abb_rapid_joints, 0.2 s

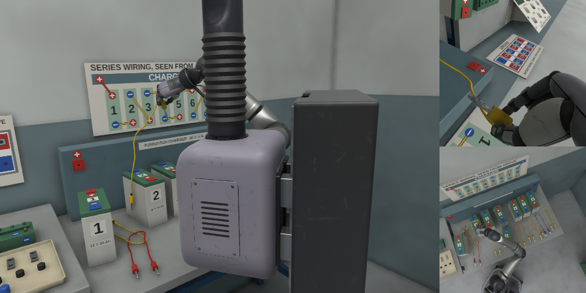R joints 123 104 103 110 -89 -71 -64, 409 -455 423, 64 -56 -53, 65 76 -2, 5, tips 13 26 104, 14 49 105, 6 37 53, -8 37 46. Torso joints 706. Base. Camera -94 459 503, 31 -92 -22, -95 -31 -4
MoveAbsJ [122.6,103.9,103.0,110.1,-88.7,-70.9,-64.0], vmax, fine, tool0;
g_MoveTo 5.0;
Set_thumb [12.9,25.7,104.3];
Set_index [13.8,49.1,105.2];
Set_middle [5.6,37.5,52.9];
Set_ring [-8.4,36.6,46.5];
Set_torso [705.6];
Set_base [0.0,0.0,0.0];

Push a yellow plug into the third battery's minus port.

MoveAbsJ [126.0,108.0,108.2,115.5,-85.5,-78.9,-62.3], vmax, fine, tool0;
g_MoveTo 0.0;
Set_thumb [14.9,41.2,98.8];
Set_index [16.2,34.1,98.7];
Set_ring [-8.4,36.7,46.5];
Set_base [0.0,-0.1,0.0];
